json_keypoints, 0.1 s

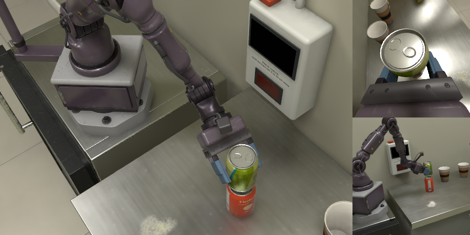R 287 368 163, 71 48 -52, 56 -83 0, 63. Camera 748 364 941, -60 -15 -79, -12 99 -9
{"arm": {"points": [201.7, 310.5, 225.1, 263.8, 402.2, 163.0, 310.1, 333.2, 163.0]}}

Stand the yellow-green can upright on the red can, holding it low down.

{"arm": {"points": [201.2, 310.0, 217.8, 264.3, 400.3, 155.6, 308.7, 334.1, 155.6]}}
